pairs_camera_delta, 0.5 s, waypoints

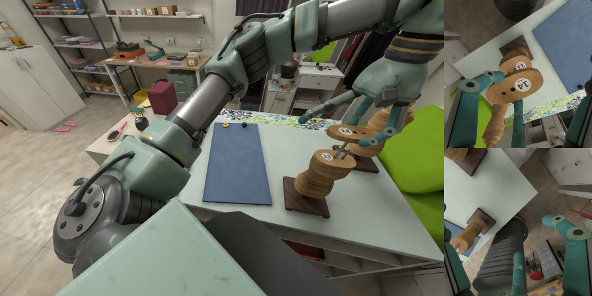R 562 35 234, 0 70 71, 4 71 -70, 131, tips 0 -112 126, 47 27 146, -47 27 146. L 302 -41 347, 2 70 71, -98 -11 14, 107, tips 0 112 126, 32 -16 147, -32 -18 147. Base. Head 43 45. Camera 542, 0 -70 -71

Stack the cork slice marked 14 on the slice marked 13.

R: position x=+0 y=+0 z=+0 grip=+1 thumb thumb_x=+0 thumb_y=+0 thumb_z=+0 index index_x=+0 index_y=+0 index_z=+0 middle middle_x=+0 middle_y=+0 middle_z=+0 | L: position x=+1 y=+23 z=+24 grip=-15 thumb thumb_x=+0 thumb_y=+0 thumb_z=+0 index index_x=-20 index_y=+2 index_z=-5 middle middle_x=+22 middle_y=+3 middle_z=-6
